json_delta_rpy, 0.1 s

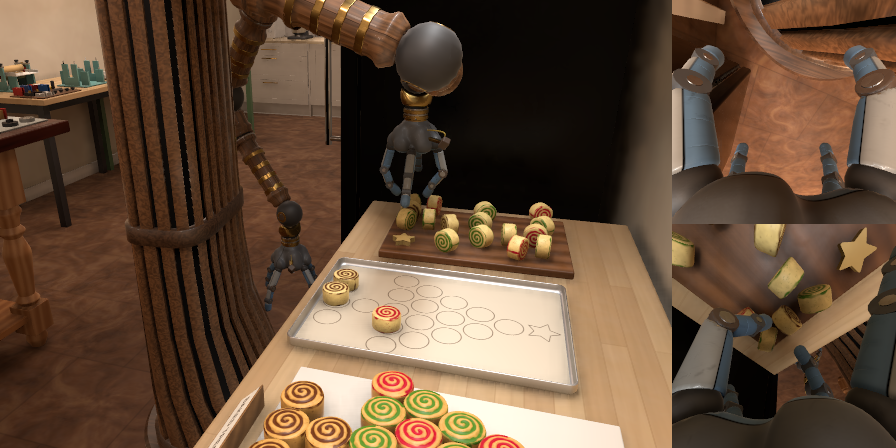R 456 89 979, 0 0 -100, -100 4 0, 54, tips 0 -37 179, 145 0 158, 0 37 179, -146 0 158. L 66 298 524, -1 0 -100, -47 -88 0, 195, tips 0 110 179, 110 0 179, 0 -110 179, -110 0 179. Base. Camera 540 -1284 1442, -19 91 -38, 98 20 0

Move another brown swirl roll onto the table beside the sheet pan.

{"right": {"position": {"x": 0.0, "y": -0.4, "z": -7.5}, "grip": 0.29, "thumb": {"thumb_x": 0.0, "thumb_y": -2.8, "thumb_z": 0.0}, "middle": {"middle_x": -0.1, "middle_y": 2.1, "middle_z": 0.0}}}
